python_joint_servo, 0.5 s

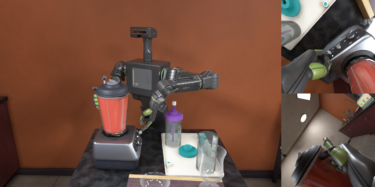R joints 47 -1 -39 90 -2 -30 123, 608 136 1229, 31 93 17, 95 -32 4, 0, tips 67 94 79, 22 41 65, 5 40 57, -12 39 58, -29 46 70. L joints 109 65 -106 99 117 -65 146, 517 243 1107, 42 -83 -37, 20 -31 93, 0, tips 33 -78 94, 31 -111 121, 6 -40 64, -10 -37 59, -22 -38 54. Torso joints 471. Base. Camera 1402 866 1604, -79 -53 -31, -55 83 -1
right.servo_j([0.815, -0.019, -0.688, 1.578, -0.032, -0.519, 2.144])
right.gripper.move(0.000)
right.move_thumb(0.067, 0.094, 0.079)
right.move_index(0.022, 0.041, 0.065)
right.move_middle(0.005, 0.040, 0.057)
right.move_ring(-0.012, 0.039, 0.058)
right.move_little(-0.029, 0.046, 0.070)
left.servo_j([1.905, 1.143, -1.845, 1.721, 2.038, -1.133, 2.546])
left.gripper.move(0.000)
left.move_thumb(0.033, -0.078, 0.094)
left.move_index(0.031, -0.111, 0.121)
left.move_middle(0.006, -0.040, 0.064)
left.move_ring(-0.010, -0.037, 0.059)
left.move_little(-0.022, -0.038, 0.054)
torso.move(0.471)
base.move(0.000, 0.000, 0.000)

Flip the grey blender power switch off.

right.servo_j([0.808, -0.005, -0.693, 1.583, -0.020, -0.521, 2.140])
right.move_thumb(0.064, 0.096, 0.079)
right.move_index(0.022, 0.041, 0.063)
right.move_middle(0.005, 0.041, 0.054)
right.move_ring(-0.012, 0.040, 0.057)
right.move_little(-0.029, 0.046, 0.068)
left.servo_j([1.888, 1.121, -1.836, 1.658, 2.052, -1.138, 2.497])
left.move_thumb(0.033, -0.078, 0.095)
left.move_index(0.031, -0.108, 0.122)
left.move_middle(0.005, -0.040, 0.064)
